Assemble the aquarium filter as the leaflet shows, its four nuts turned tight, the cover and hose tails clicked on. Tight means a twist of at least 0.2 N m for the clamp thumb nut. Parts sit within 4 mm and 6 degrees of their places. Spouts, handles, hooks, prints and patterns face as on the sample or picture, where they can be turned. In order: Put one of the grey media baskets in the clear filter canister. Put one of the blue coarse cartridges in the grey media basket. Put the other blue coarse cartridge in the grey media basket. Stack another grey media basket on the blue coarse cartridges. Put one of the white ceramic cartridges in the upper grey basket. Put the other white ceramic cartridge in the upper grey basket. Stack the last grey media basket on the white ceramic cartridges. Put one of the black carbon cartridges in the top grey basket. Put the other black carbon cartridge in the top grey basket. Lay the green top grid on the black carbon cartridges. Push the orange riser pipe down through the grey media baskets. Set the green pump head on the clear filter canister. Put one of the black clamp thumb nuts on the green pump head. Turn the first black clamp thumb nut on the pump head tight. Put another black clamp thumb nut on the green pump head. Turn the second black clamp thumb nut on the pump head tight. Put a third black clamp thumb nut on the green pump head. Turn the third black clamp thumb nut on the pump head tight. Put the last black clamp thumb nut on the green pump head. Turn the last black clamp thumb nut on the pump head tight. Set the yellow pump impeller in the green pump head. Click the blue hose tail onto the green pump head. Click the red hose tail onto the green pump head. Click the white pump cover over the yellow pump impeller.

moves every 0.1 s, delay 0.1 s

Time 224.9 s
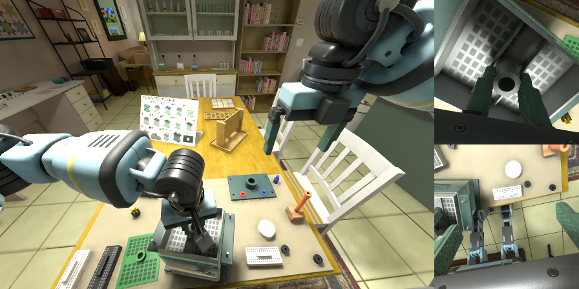C539 R541551307500600499600500508110e608530292 L486605288500600499403500476027e408542290

L500533500
L500532500501500500500e503516501
L500532500e504515501
L500530499
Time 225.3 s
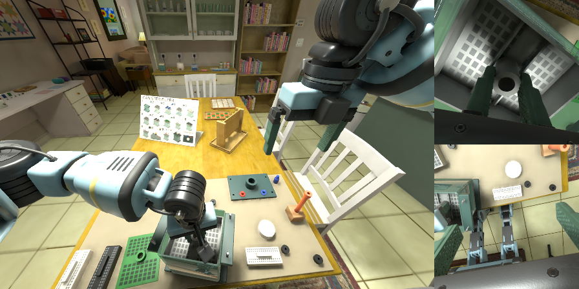C539 R541550307500600499600500508110e608530292 L486619288500600500403500476027e409550291

L500522499
L500514500
L500506501
hold
